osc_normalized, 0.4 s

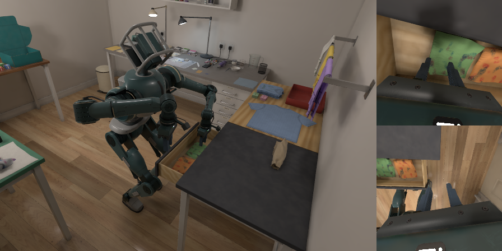R 400 -304 977, 1 0 -100, 25 -97 0, 36. L 380 135 690, 0 -5 -100, -1 -100 5, 41. Base. Camera 813 -915 1592, -38 73 -57, 86 50 6

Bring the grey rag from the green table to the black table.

[0.000, 0.000, 0.000, 0.000, 0.000, 0.000, 0.35, 0.001, 0.002, 0.077, 0.000, 0.000, 0.000, 0.25, 0.000, 0.000, 0.000]
